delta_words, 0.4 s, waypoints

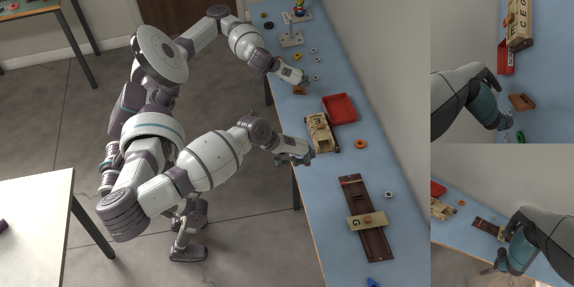R 70 1220 903, 0 100 0, 100 0 1, 15, tips 24 33 133, 26 83 136, 8 54 93. L 152 1412 1516, 35 74 57, -83 -5 56, 46, tips 21 -13 153, 21 -103 155, 9 -54 93. Base. Camera 1510, -12 76 64, 99 16 0

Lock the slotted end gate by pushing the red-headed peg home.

R tipaway 0 open 1t500500500i500500500m500499500 L up 2 away 5 tipnear 7 cw 23 tipleft 9 open 1t501500500i500500500m500500500 B500500500
